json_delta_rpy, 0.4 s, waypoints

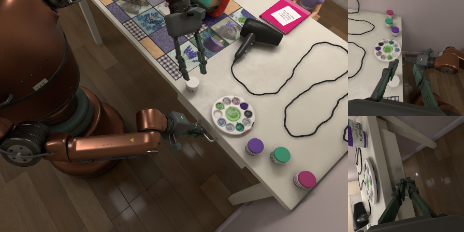R 550 443 32, 32 66 -68, 4 -73 -68, 7. L 425 479 274, 63 -13 -77, -20 -98 0, 50. Camera 738 161 864, -34 26 -91, 59 81 1

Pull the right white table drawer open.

{"right": {"position": {"x": 6.4, "y": -131.7, "z": 0.4}, "rotation": {"roll": 0.0, "pitch": 0.5, "yaw": 0.0}, "grip": 0.00}, "left": {"position": {"x": -0.1, "y": 0.3, "z": -0.1}}}
